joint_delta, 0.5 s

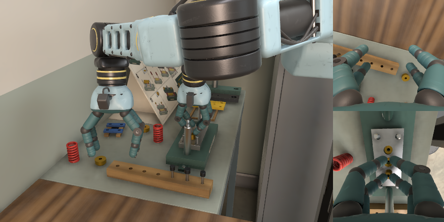R joints 74 -4 -96 91 -106 93 96, 328 86 885, 0 -13 -99, -100 1 0, 2, tips 19 -9 132, 19 9 131, -19 9 130, -19 -10 131. L joints 86 63 -97 106 -101 91 58, 446 330 935, -5 20 -98, 97 25 0, 69, tips 19 42 131, 19 -42 131, -19 -43 131, -19 43 131. Torso joints 728. Base. Camera 166 850 1273, 28 -87 -40, -95 -30 -1

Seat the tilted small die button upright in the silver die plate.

R490499487492491489497501t500500500i500500500m500501500r500500500 L500500500499501500499501t500500500i500500500m500500500r500500500 T499 B500500500
